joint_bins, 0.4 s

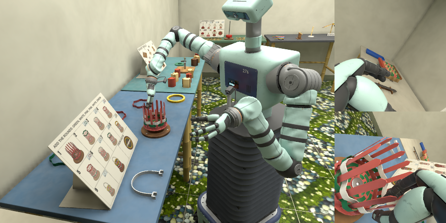R joints -42 113 26 122 124 -21 -47, 404 -339 130, 24 -9 -97, 49 87 5, 26, tips 17 24 105, 17 53 105, 3 73 105. L joints 22 18 -5 142 18 -86 130, 503 199 295, 80 -58 -15, -59 -81 -3, 81, tips 13 10 103, 18 -89 104, 3 -89 105. Torso joints 233. Base. Camera 841 657 641, -43 -78 -46, -86 50 -5

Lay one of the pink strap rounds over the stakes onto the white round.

155 92 163 139 118 51 192 84 128 128 128 128 128 128 128 128 128 128 128 128 128 128 128 128 255 128 128 128 128 128 128 128 128 128 128 128 128 128
